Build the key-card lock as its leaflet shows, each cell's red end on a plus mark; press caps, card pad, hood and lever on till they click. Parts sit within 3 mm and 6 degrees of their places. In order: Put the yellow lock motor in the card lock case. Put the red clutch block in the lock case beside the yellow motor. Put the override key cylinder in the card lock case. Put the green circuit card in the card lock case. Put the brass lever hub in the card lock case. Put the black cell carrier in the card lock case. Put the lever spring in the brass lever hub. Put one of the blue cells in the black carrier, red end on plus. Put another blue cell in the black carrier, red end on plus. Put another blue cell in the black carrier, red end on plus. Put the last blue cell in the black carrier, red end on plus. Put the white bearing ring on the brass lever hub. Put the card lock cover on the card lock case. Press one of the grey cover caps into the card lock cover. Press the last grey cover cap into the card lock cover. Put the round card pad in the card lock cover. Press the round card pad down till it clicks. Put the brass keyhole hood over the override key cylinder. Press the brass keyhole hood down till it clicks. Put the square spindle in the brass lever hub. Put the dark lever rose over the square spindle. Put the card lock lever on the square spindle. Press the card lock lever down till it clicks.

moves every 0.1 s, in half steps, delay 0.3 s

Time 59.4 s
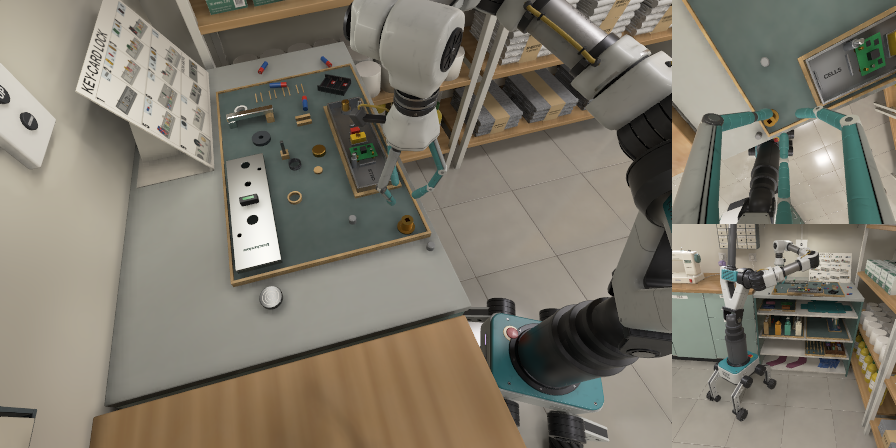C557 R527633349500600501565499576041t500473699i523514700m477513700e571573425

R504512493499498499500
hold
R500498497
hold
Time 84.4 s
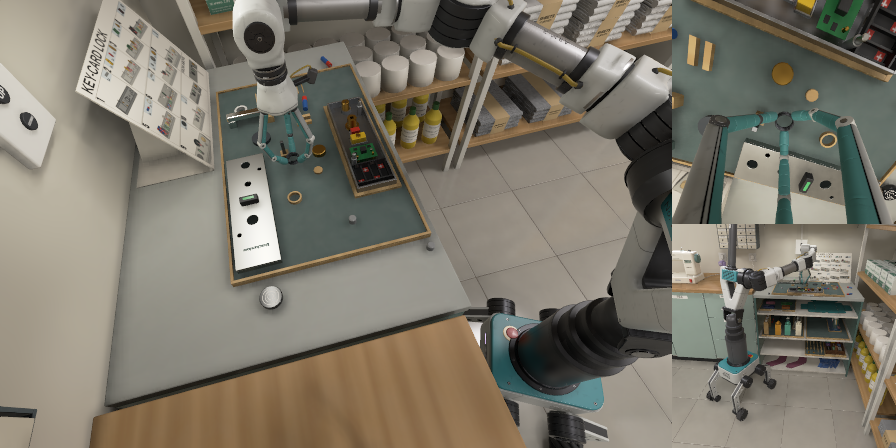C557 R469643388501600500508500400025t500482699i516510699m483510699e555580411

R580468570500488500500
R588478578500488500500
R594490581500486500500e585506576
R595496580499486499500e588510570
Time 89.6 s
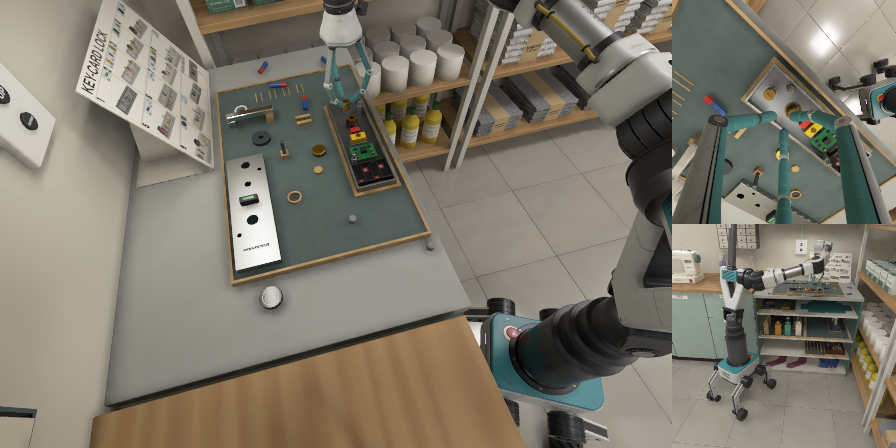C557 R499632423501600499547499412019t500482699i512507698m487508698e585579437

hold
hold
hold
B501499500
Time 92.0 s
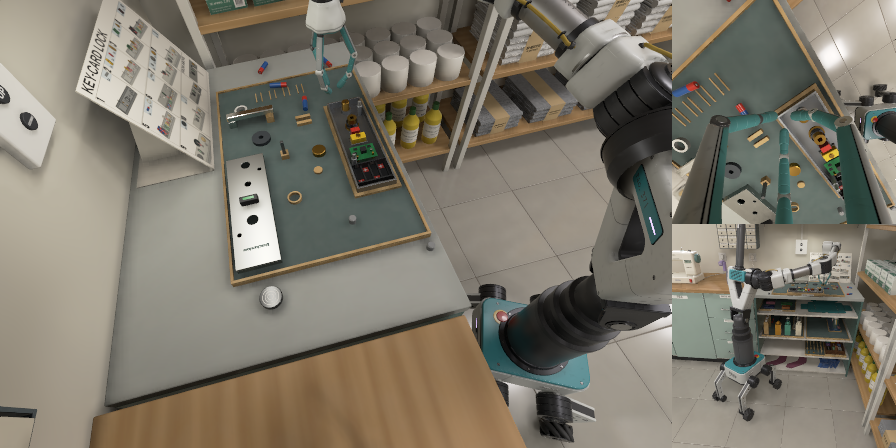C557 R491634439500600500563500422024t500482699i516509699m484509699e578579448

B506491500
B506491499
B506491500
B506491500
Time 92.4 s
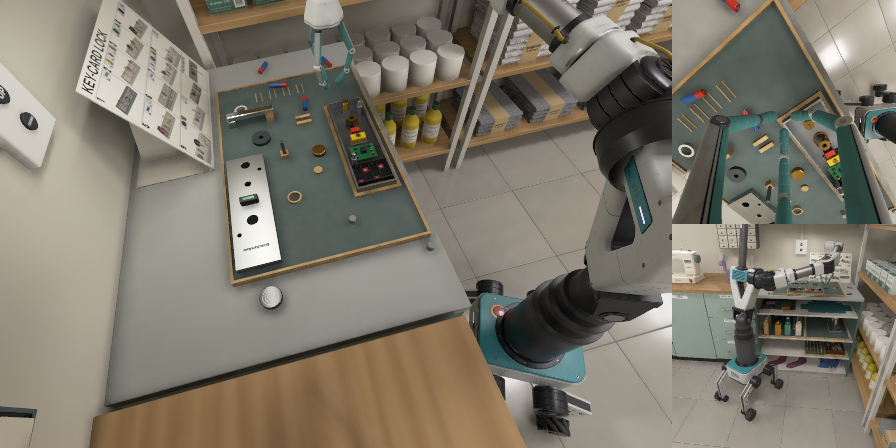C557 R490634443500600500563500422024t500482699i516509699m484509699e577579452

B505491500
B505491500
B505491500
B505492500
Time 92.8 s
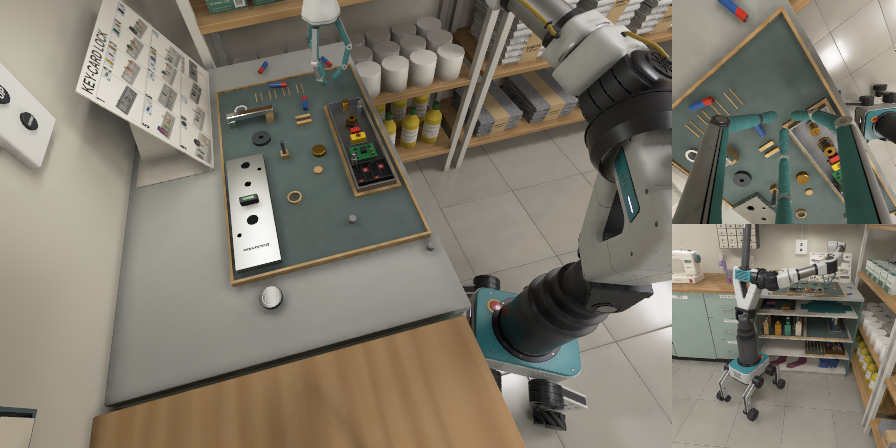C557 R488634448500600500563500422024t500482699i516509699m484509699e575579456

B505492500
B505493500
B504493500
B504494500
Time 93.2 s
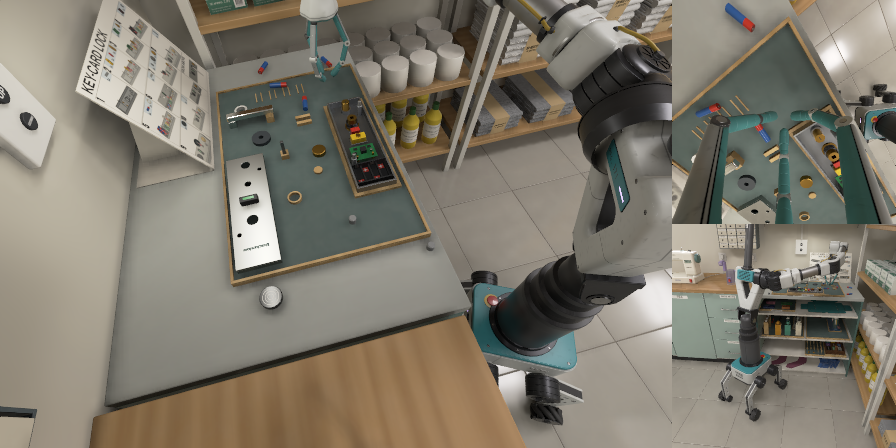C557 R487634452500600500563500422024t500482699i516509699m484509699e574579461

B504494500
B503495500
B502496500
B502497500
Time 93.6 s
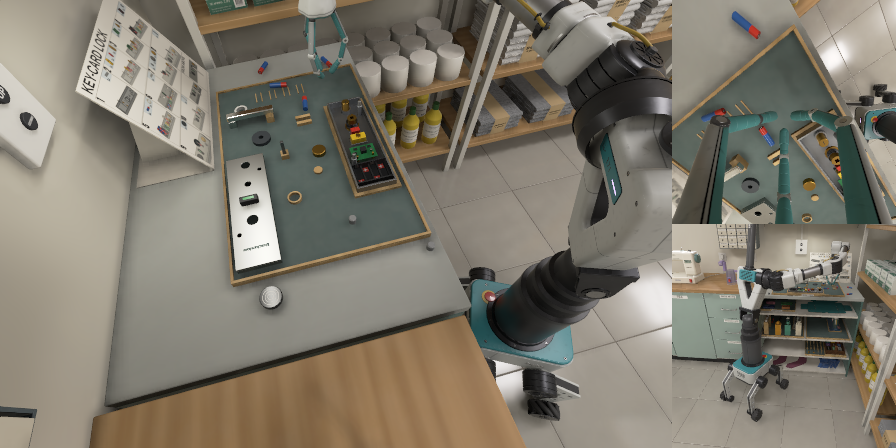C557 R486634455500600500563500422024t500482699i516509699m484509699e573579464

B502498500
B501498500
hold
hold
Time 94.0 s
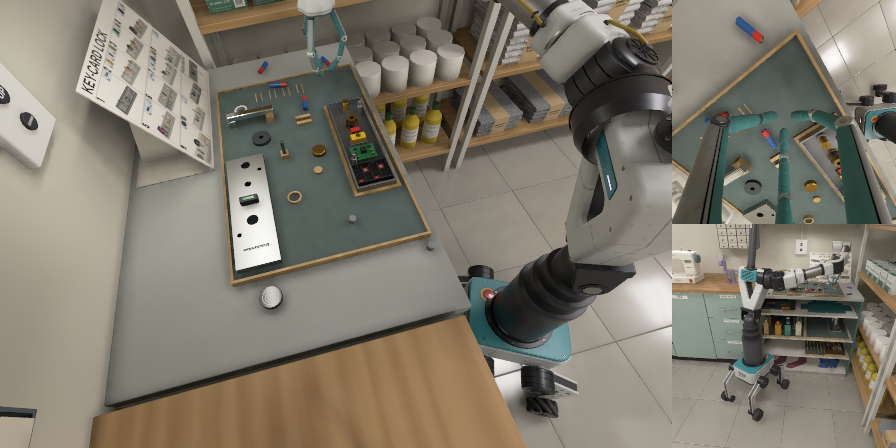C557 R485634457500600500563500422024t500482699i516509699m484509699e572579466

hold
hold
hold
hold
hold
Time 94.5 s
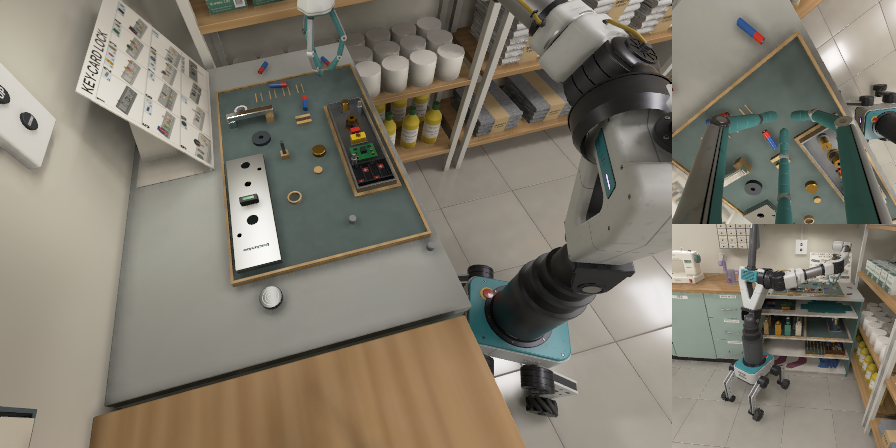C557 R485634457500600500563500422024t500482699i516509699m484509699e572579467

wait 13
R506498500 B500499501
R510498501500502500500 B500499503
R513496504 B501498505
R516496507500504500500 B501497507
R518496507500504500500 B501496509
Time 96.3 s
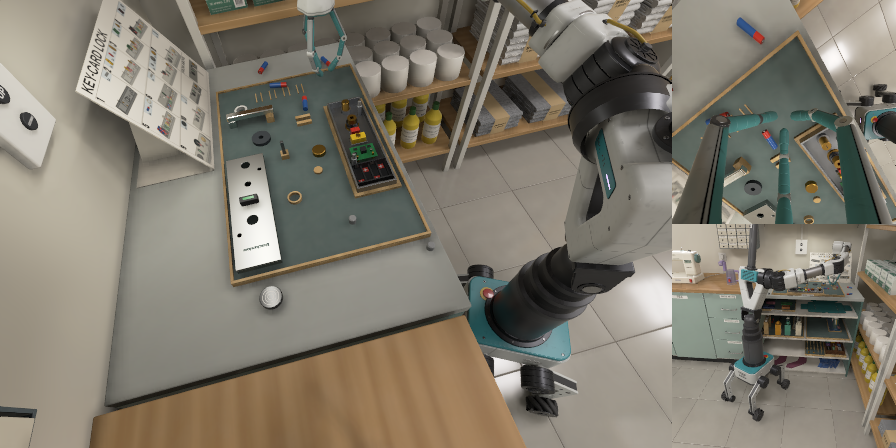C557 R485634457500600500563500423024t500482699i516509699m484509699e572579467

R524498513500506500500 B501495510
R527496513500506500500 B502494512
R530498515500506500500 B502494514
R534498517500506500500 B502494515
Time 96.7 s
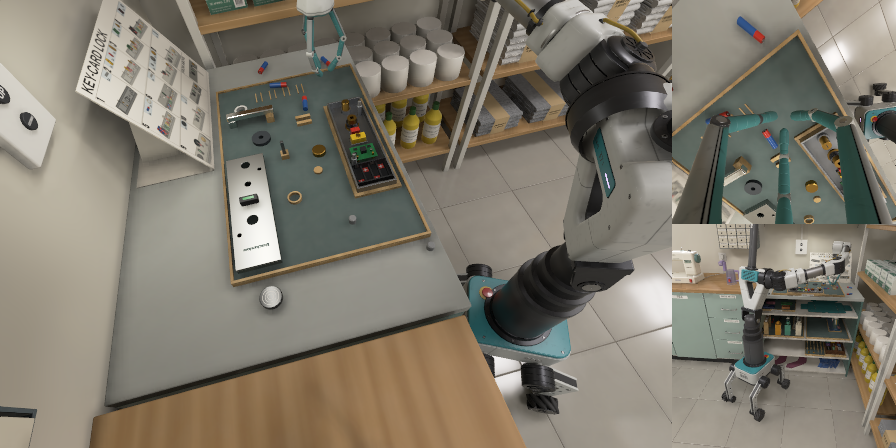C557 R485634457500600500563500422024t500482699i516509699m484509699e572580468

R537496517500508500500 B502493516
R540496519500508500500 B502492518
R541498521500508500500 B502491519
R544498524500510500500 B502491520
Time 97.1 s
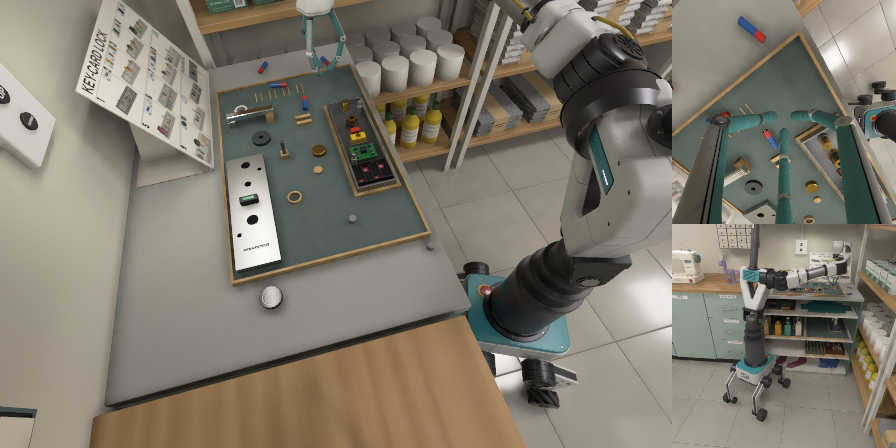C557 R485634457500600500563500423024t500482699i516509699m484509699e571581471

R547496524500510500500 B502491521
R550496524500510500500 B503490522
R551496525501512499500 B503490523
R553498526501512499500 B503490524
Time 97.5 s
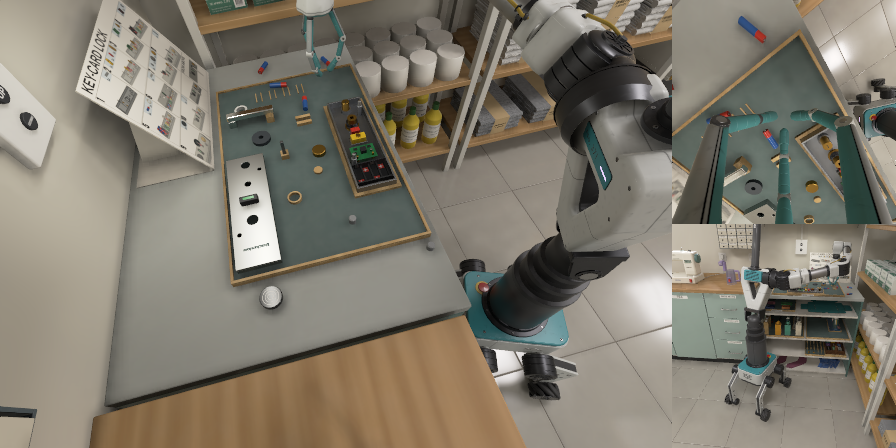C557 R484634457500600500563500423024t500482699i516509699m484509699e570582476

R554498528500512500500 B503489524
R554496528500512500500 B503489524
R554496531500512500500 B503489524
R554496528499512499500 B503489524
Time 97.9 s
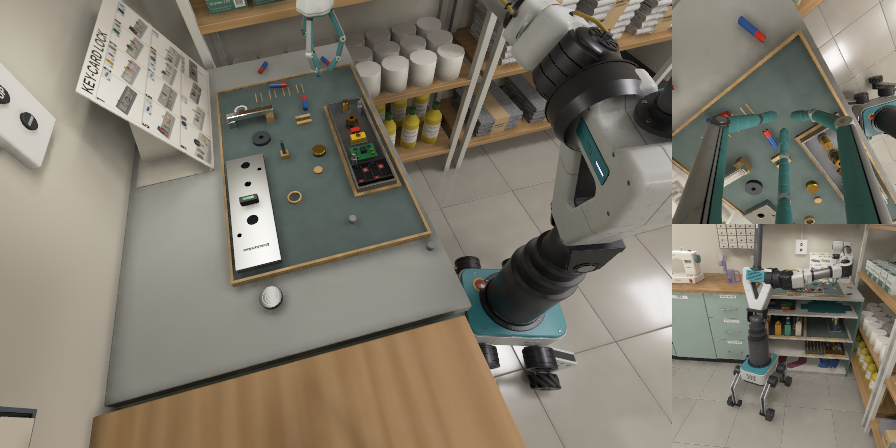C557 R484634457500600500563500423024t500482699i516509699m484509699e567584480

R555496526499512499500 B503489524
R554498528500510500500 B503490524
R554498528501510499500 B503490524
R553498526501510499500 B503490524
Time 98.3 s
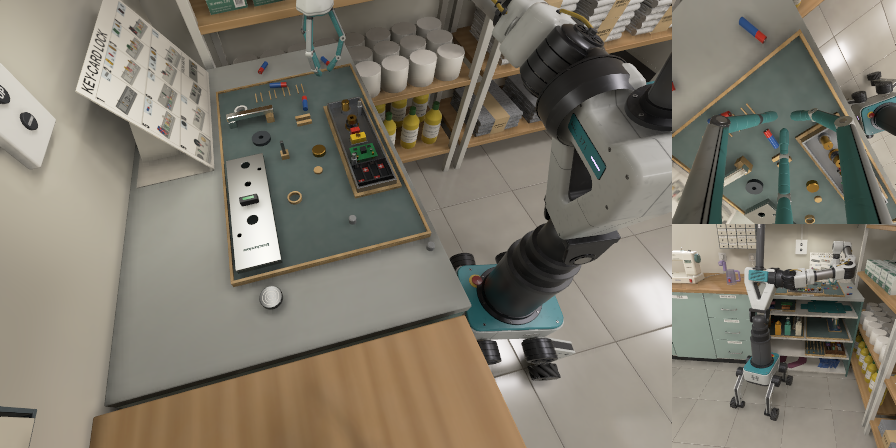C557 R484633457500600500563500422024t500482699i516509699m484509699e565587486

R551496525500512500500 B503490523
R550496526500512500500 B503490522
R548496525500510500500 B502490521
R545498522500510500500 B502491520
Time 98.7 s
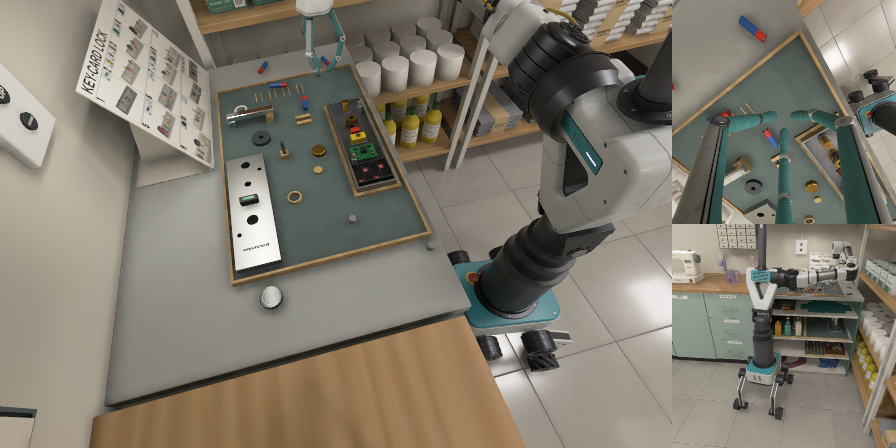C557 R484634457500600500564500423024t500482699i516509699m484509699e562590489

R544498521500508500500 B502492519
R540496519501508499500 B503492517
R538496518500508497500 B502493516
R534498517499508499500 B502494515
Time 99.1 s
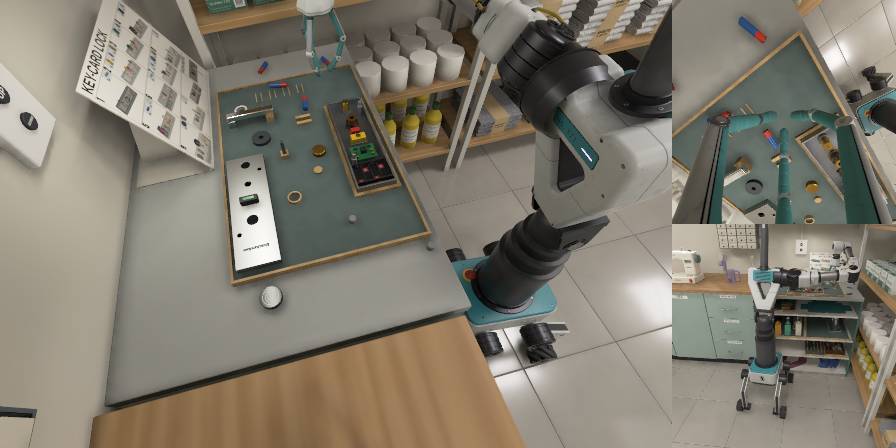C557 R484634457499600500563500423024t500482699i516509699m484509699e560593493

R533498515500506500500 B501494513
R527496513500506500500 B501494511
R524496513 B501495510
R521498510500504500500 B501497509
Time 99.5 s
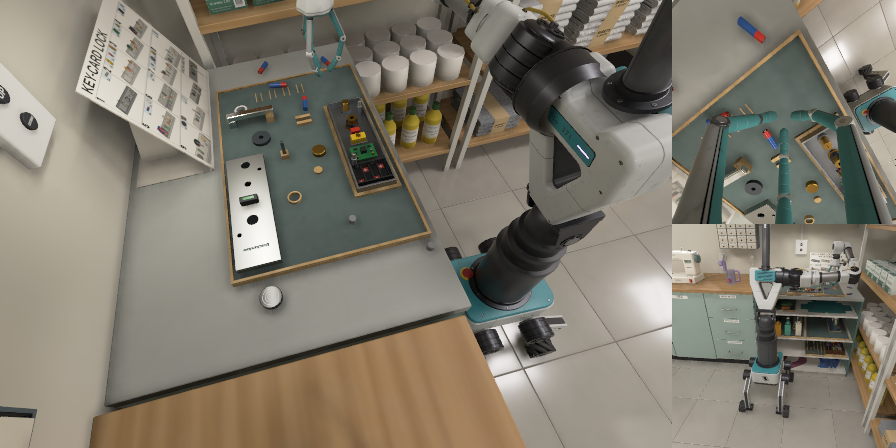C557 R485634457500600500563500422024t500482699i516509699m484509699e557596495

R517498506 B501498507
R514496503 B501498504
R510496501500502500500 B501498502
hold
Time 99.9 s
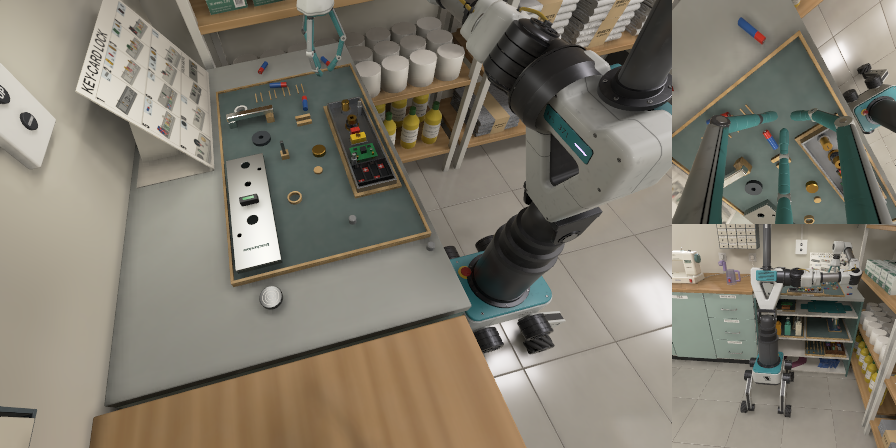C557 R485634458500600500563500423024t500482699i516509699m484509699e556598496

hold
hold
hold
hold
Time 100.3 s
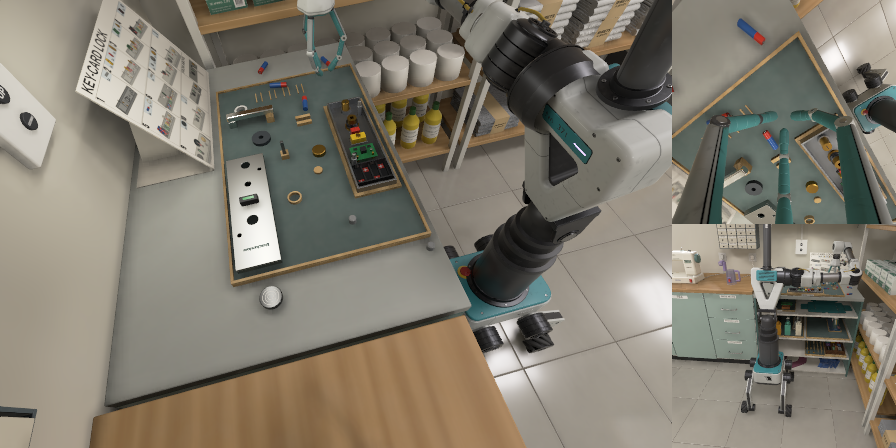C557 R485634458500600500563500422024t500482699i516509699m484509699e556598497

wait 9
Re503496500
hold
hold
hold
Re500506500
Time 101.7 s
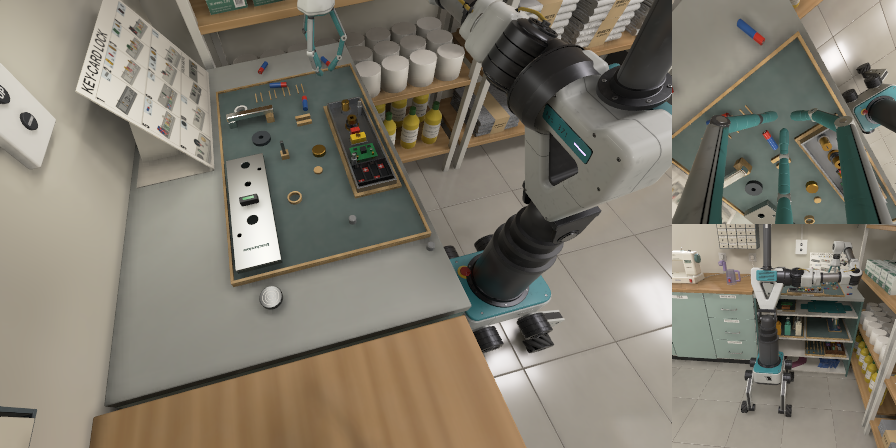C557 R485634458500600500563500422024t500482699i516509699m484509699e556598497

Re500506500
Re501504501
Re501502501
Re501502501
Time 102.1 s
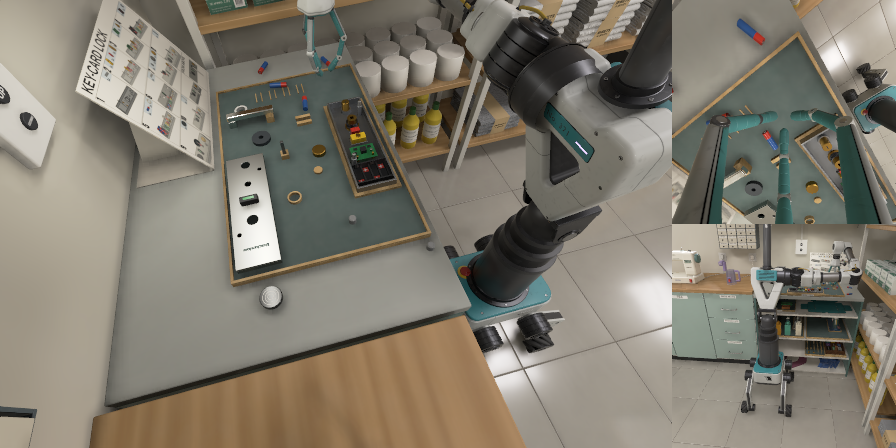C557 R485634458500600500563500422024t500482699i516509699m484509699e556598497

Re501502501
Re501502501
Re501500501
Re501502501
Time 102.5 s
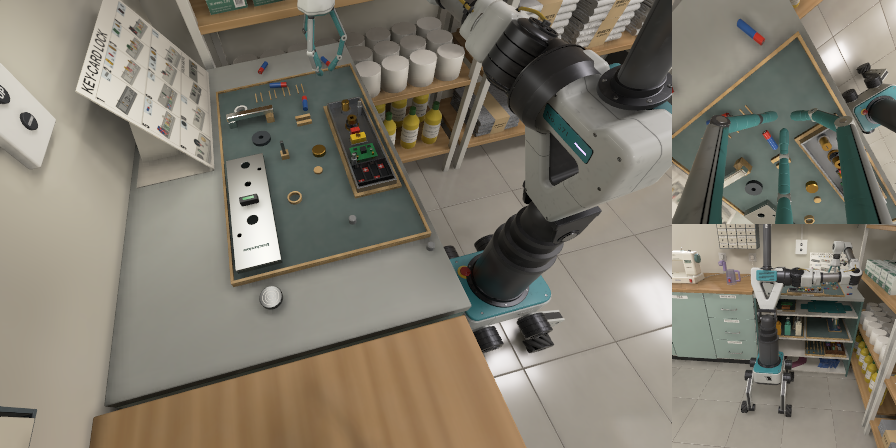C557 R485634458500600500563500422024t500482699i516509699m484509699e556598497

Re501502501
Re501502501
Re501500501
Re501500501
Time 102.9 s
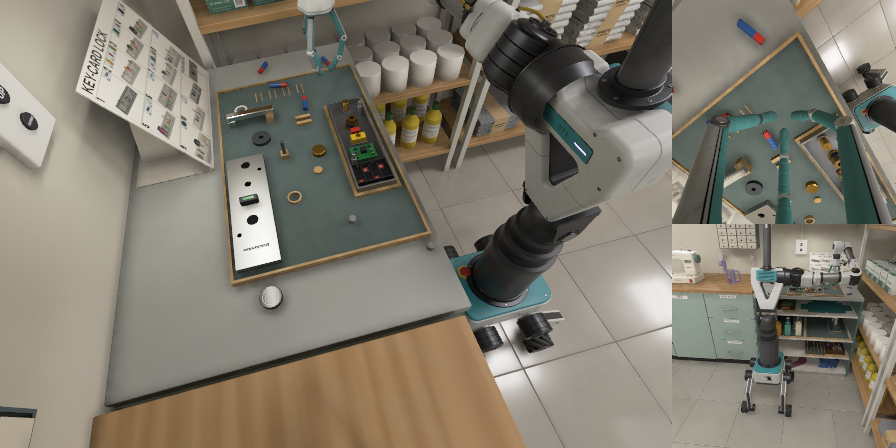C557 R485634458500600500563500422024t500482699i516509699m484509699e556598497

Re501500501
Re501502501
Re507492501
R503496500t500498500i502501500m498501500e507488501
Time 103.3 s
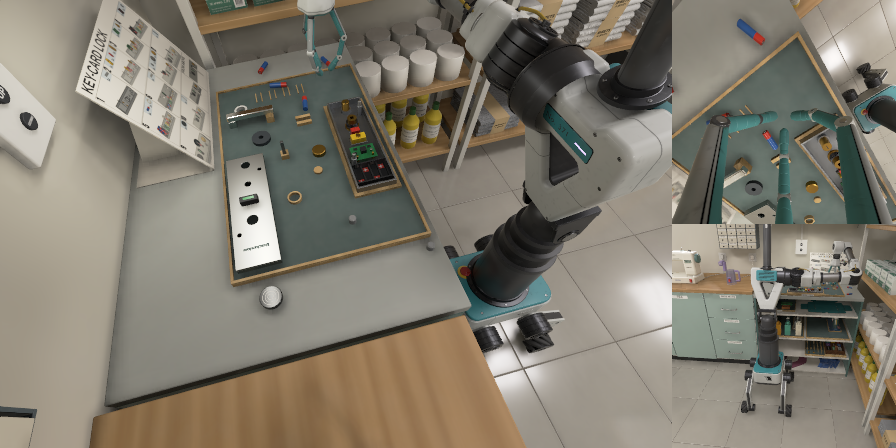C557 R485634458500600500563500422024t500482699i516509699m484509699e556598497

R496486504500498500500
R482478513500492500500t500498500
R455472529500484500500
R434472544501476501500
R418478560501470501500
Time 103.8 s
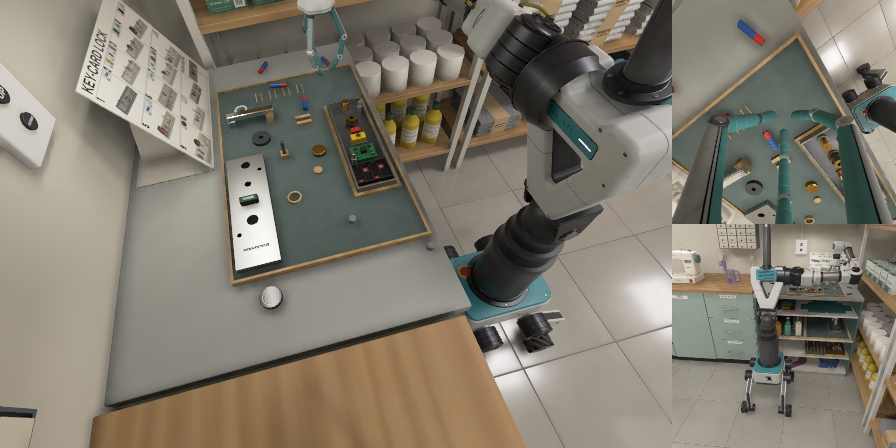C557 R485633458500600500563500422027t500480700i517510699m483510699e557596497

R409486564501466501500
R404492569501466501500
R403496570501464501500
R403500570503464503500
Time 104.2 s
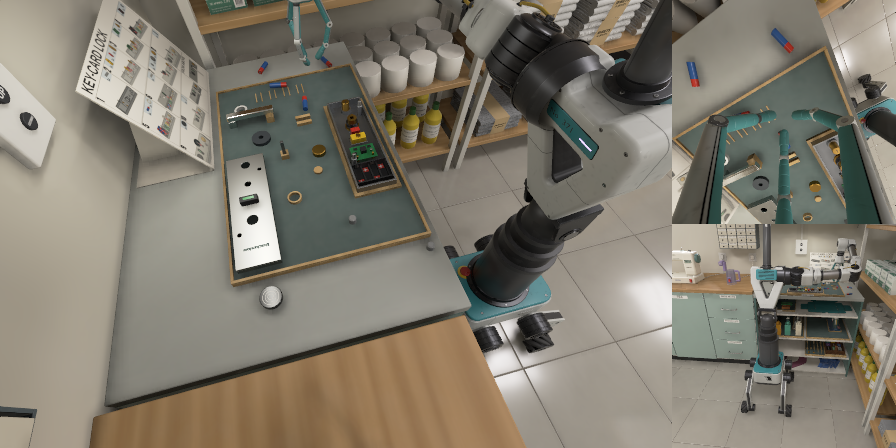C557 R474629466501600499573499431028t500480700i518510699m483510699e550593494

R403508567503464503500
R409520564503466503500e416516446
R416534560503470503500
R431558550503474503500e430538451
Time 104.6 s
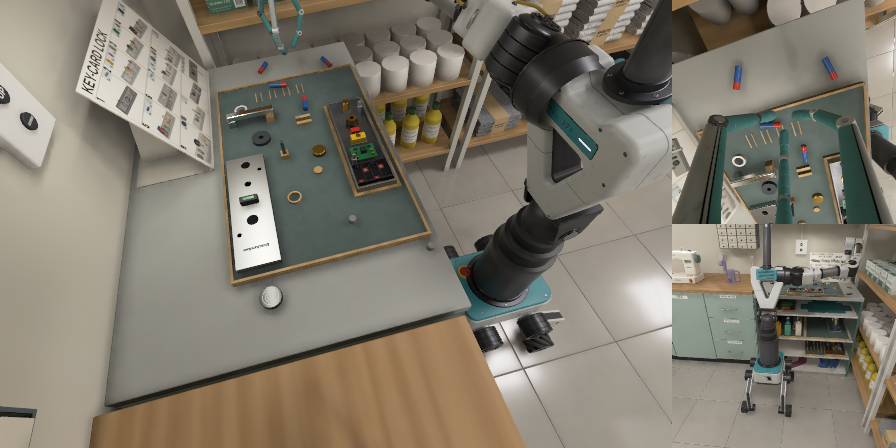C557 R456628478501600499586498449028t500479700i518510699m483510699e539588488

R447568537503480503500e447540459
R473566524503488503500
R486560511501494501500
R494534503
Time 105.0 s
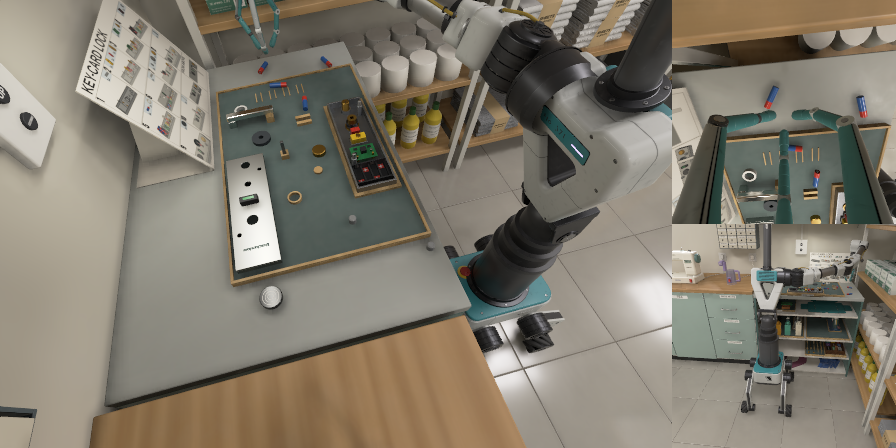C557 R440635489501600499594498466028t500479700i518510699m483510699e525590478

hold
hold
R503498497501500501500
hold
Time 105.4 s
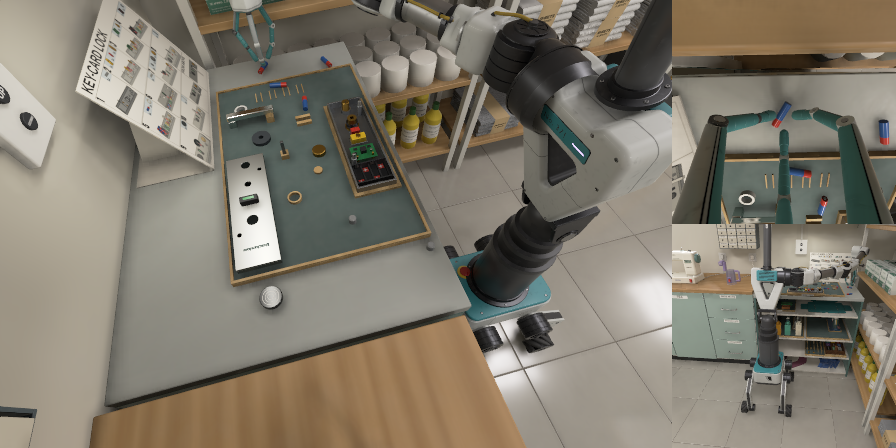C557 R436646493501600500596499472028t500479700i518510699m483510699e521596476

hold
hold
hold
hold
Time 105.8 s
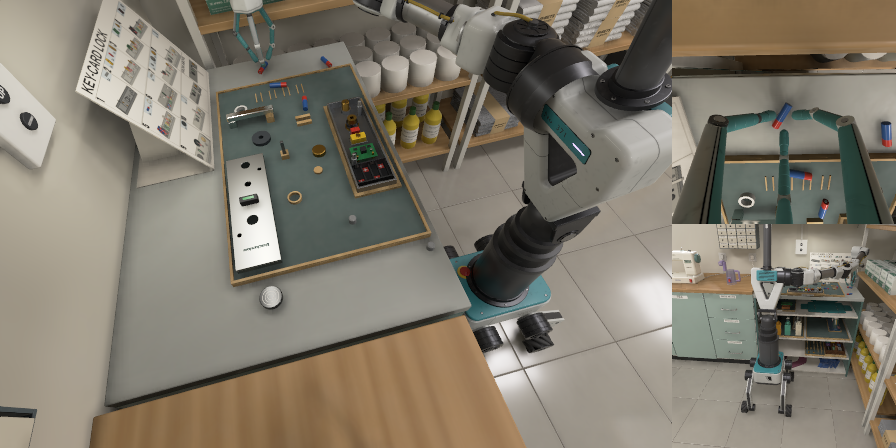C557 R436646493500600500596500472028t500479700i518510699m483510699e522596477

hold
R504496496
R504496493
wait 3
R504510499
R503526497
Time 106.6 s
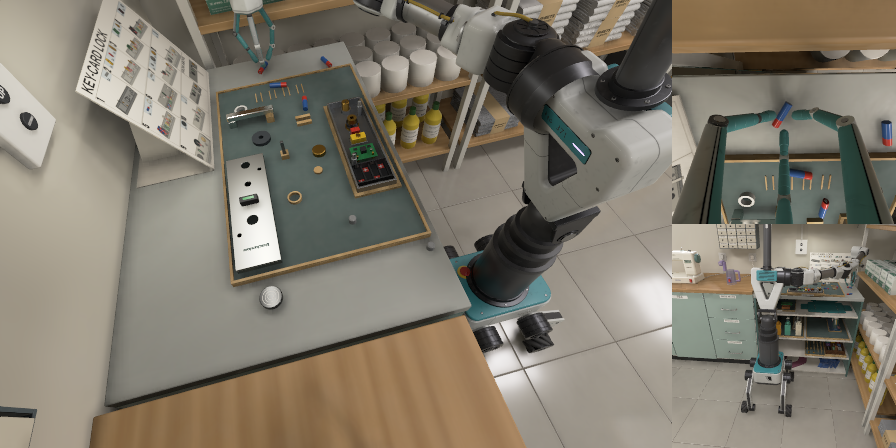C557 R436646492500600500596500472028t500479700i518510699m483510699e522596477

R503532497
R503528497
R504514499
R504504499
hold
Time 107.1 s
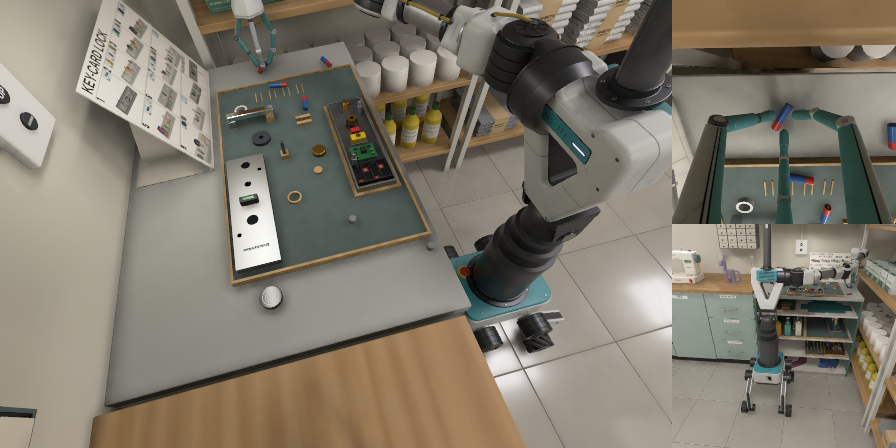C557 R436649492500600500596500472028t500479700i518510699m483510699e522598477

Rt500503500i498499500m502499500
Rt500505500i496498500m504498500
hold
Rt500505500i496498500m504498500
Rt500505500i496498500m504498500
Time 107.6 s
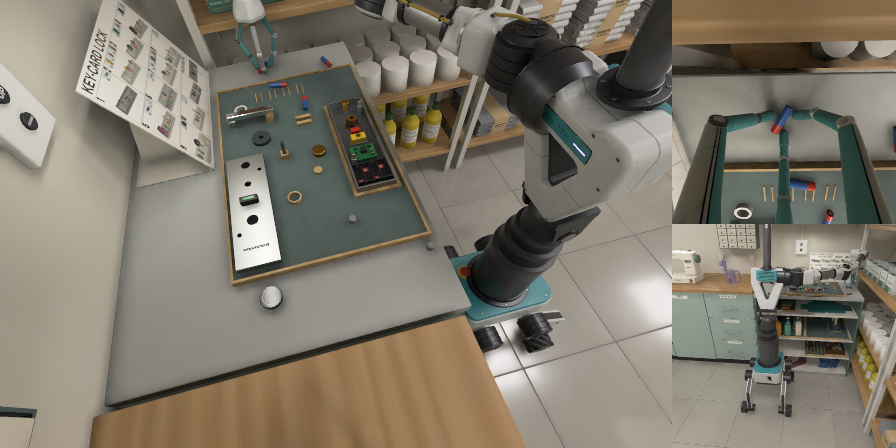C557 R436652492500600500596500472028t500480699i518510699m483510699e523599478

Rt500501500i496497500m504497500
Ri500499500m499500500
Rt500505498i496497498m504497498
Rt500508498i495496498m505496498
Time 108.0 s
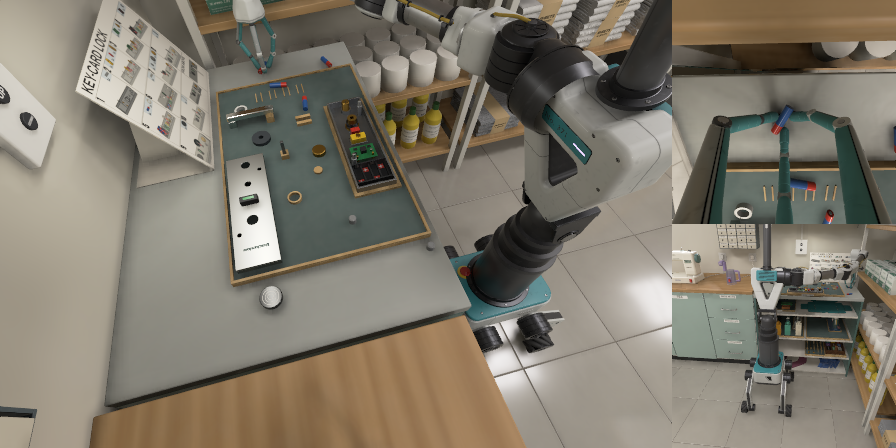C557 R435652492500600500596500472019t500484700i513508699m487508699e523599478

R504494499
R504484499
R504472499i499496499m501495499
R504466496
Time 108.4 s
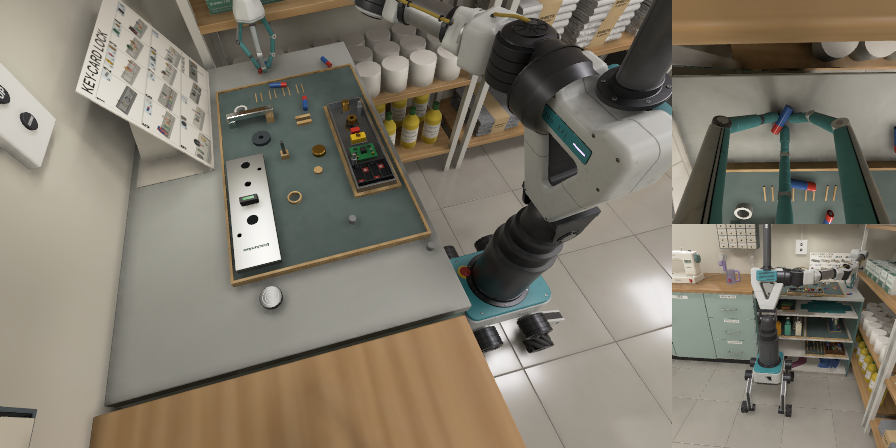C557 R435652492500600500596500472015t500484699i510508699m490508699e523599478

R504472496
Ri497496498m503496498
hold
hold
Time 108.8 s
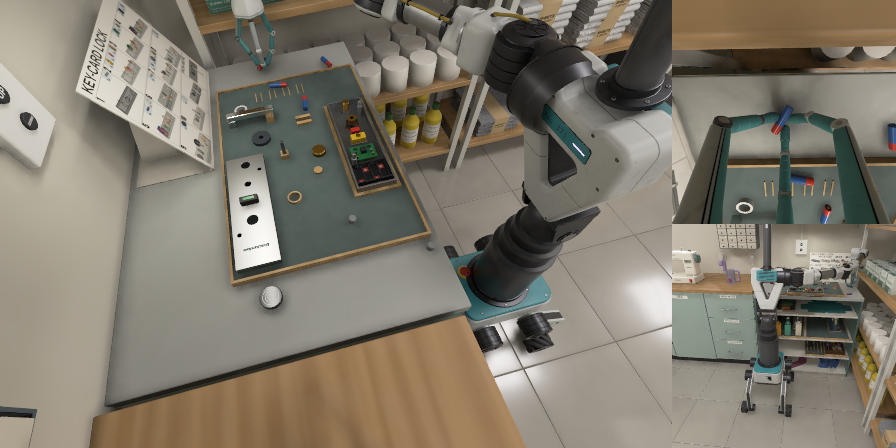C557 R436648492500600500596500472014t500485700i509507699m491507699e522597477

R506478497
R507456493
R515430479500498500500
R525416463500494500500
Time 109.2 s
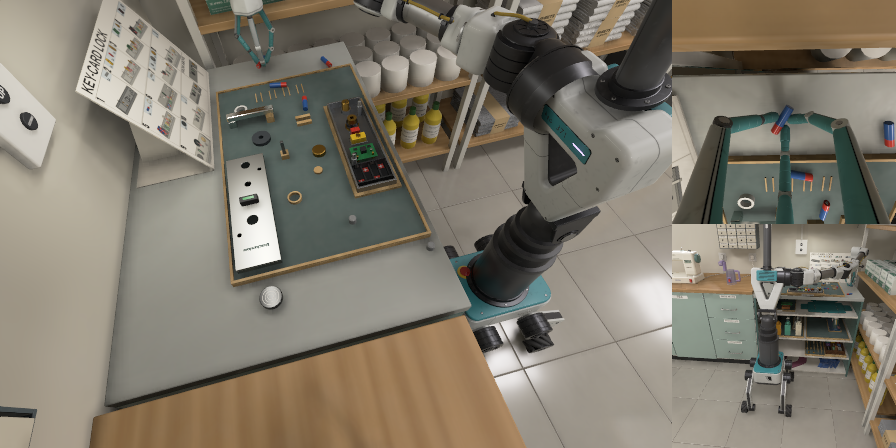C557 R436647492500600500596500472013t500485700i509507698m491507698e522597477

R539418440500492500500
R552430422500490500500e527488521
R561454406500488500500e540490531
R567470398499486499500e544486532
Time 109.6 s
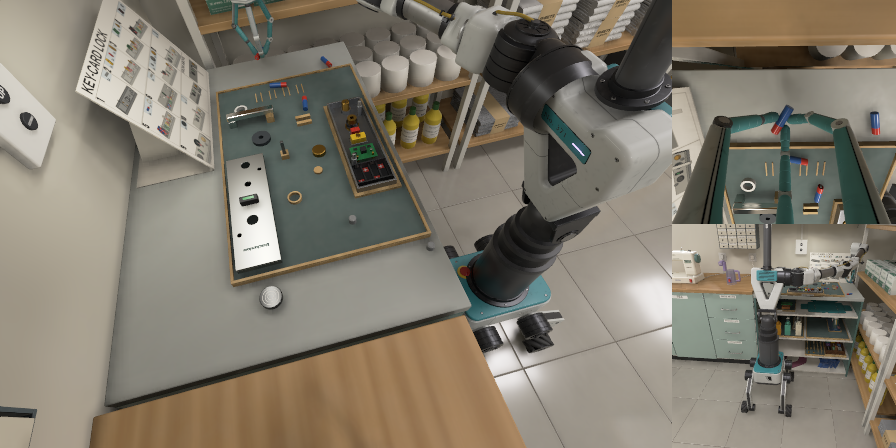C557 R437637489500600500596500473013t500485700i509507698m491507698e522594477

R573486392499486499500e541496529
R573494389499486499500e533502524
R574498388497484497500e527508518
R574498388497484497500
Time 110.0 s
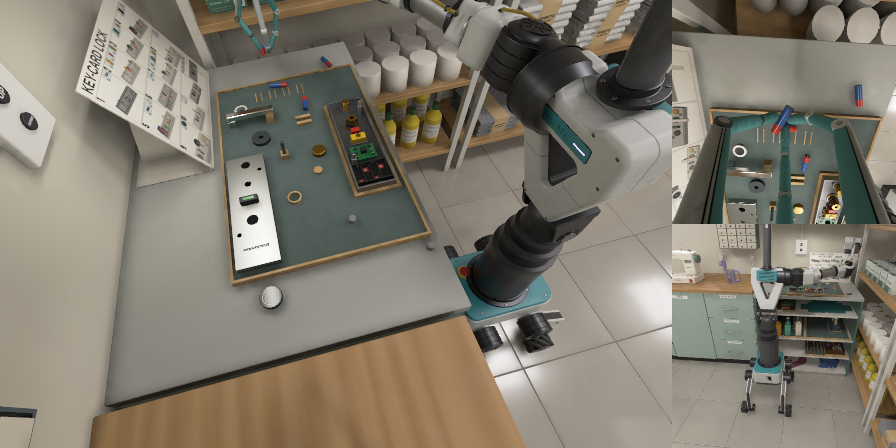C557 R445628477499600501598501479013t500485700i509507698m491507698e529591482

R573498386497484497500
R573498386499486499500
R573498386499486499500
R573498386499486499500
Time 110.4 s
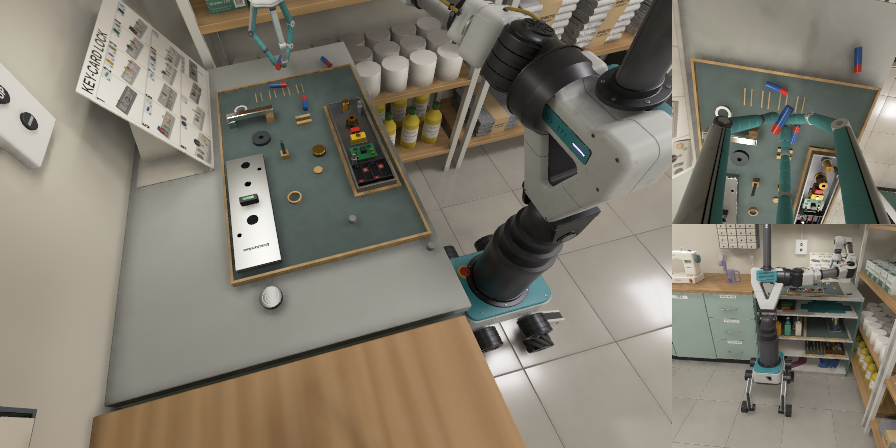C557 R460627455499600501599501490013t500485700i509507698m491507698e535592486

R573498386497484497500
R571498388497484497500e482492487
R573498389499484499500
R573496389499486499500
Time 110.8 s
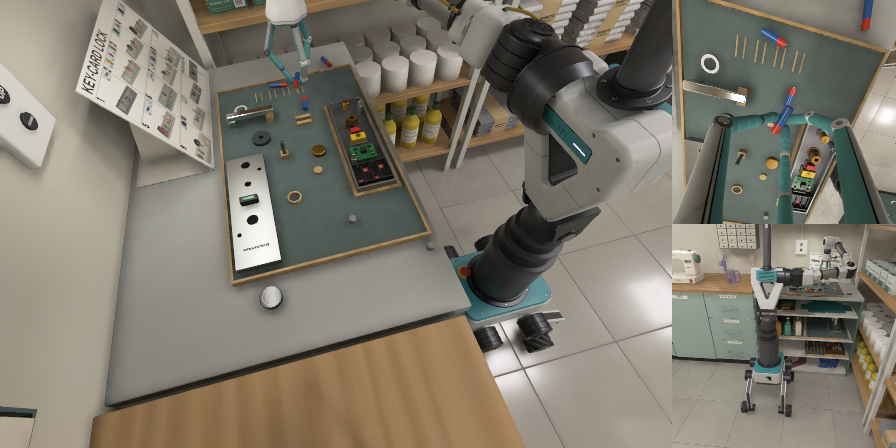C557 R472627435499600501600501499013t500485700i509507698m491507698e534592486

R574498388499486499500
R571498388499486499500
R571500391499484499500
R571502391499484499500e452480452
